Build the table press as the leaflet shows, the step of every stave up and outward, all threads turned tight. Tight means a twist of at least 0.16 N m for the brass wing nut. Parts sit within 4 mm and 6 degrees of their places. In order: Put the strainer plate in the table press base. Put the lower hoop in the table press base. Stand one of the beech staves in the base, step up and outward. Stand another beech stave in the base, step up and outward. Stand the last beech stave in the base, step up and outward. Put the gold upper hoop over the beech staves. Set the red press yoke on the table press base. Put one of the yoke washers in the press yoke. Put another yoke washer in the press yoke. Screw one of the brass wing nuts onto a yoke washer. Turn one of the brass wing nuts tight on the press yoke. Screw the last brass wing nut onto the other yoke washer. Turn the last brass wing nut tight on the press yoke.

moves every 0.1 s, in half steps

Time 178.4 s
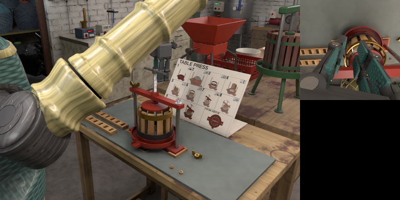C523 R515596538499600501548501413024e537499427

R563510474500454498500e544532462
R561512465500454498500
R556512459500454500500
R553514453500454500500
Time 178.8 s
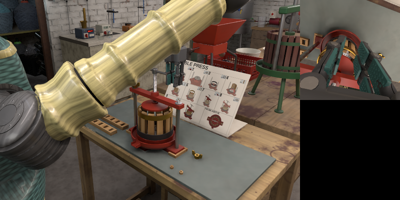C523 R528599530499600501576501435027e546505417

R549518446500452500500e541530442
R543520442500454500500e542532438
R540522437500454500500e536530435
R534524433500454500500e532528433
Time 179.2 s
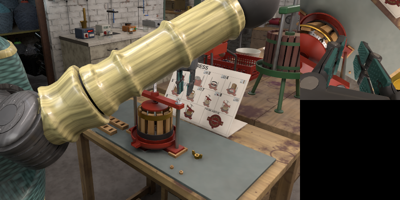C523 R538604517499600501594501466027e554512404

R530526432500452500500e530528432
R526528432500454498500e528530434
R522532434498454498500e526532436
R518536435498454500500e524534438
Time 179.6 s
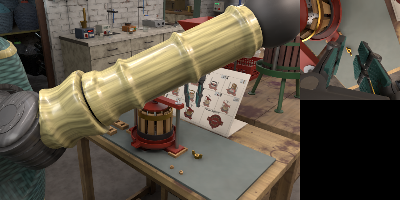C523 R544609504500600501600500496027e561519389

R516542437500454500500e522536440
R513546441500454500500e519538446
R509552447498454500500e518540453
R506558452498454500500e515538463
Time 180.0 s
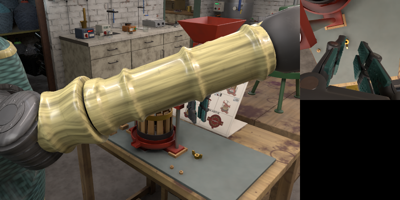C523 R547621489500600501594500535027e565527376

R506566460500452500500
R503574468500454500500
R502574478500458500500
R501572488500464500500e510534503
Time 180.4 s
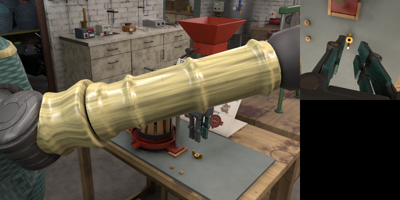C523 R548638483500600501576500565027e568534373

R499554494500474500500
R498534498500484500500
R498514500500492500500
hold
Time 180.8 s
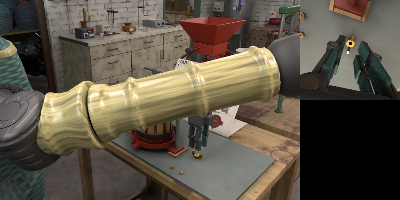C523 R548644483499600500569500573027e569538374

hold
hold
R500518500
R498538502500502498500
R498548502e505518516
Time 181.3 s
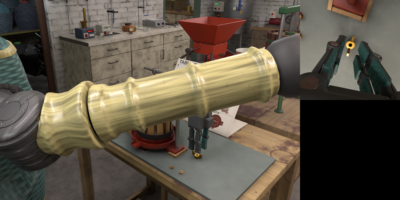C523 R548648483500600500569500572027e569539376

R500544500
R500536500
R498522500
R498510500
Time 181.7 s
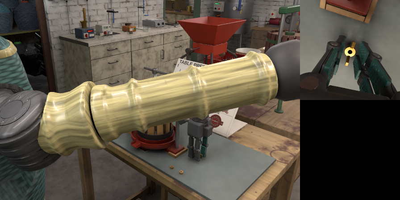C523 R548656483500600500570500572027e570542379

hold
hold
hold
R498498502500500500473
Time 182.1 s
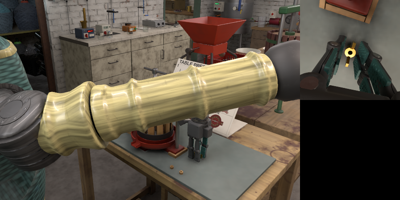C523 R548657483500600500570499572027e570542378

hold
hold
hold
R500494500
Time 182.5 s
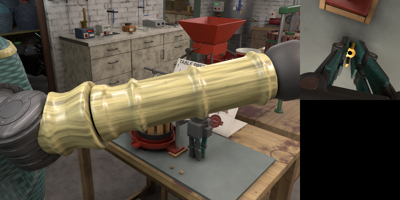C523 R548657483500600500570500572015e570542379

R500468502500504500500
R498438504500508500500e496480482
R497412510500514500500e494474479
R498398520500522500500e491464489
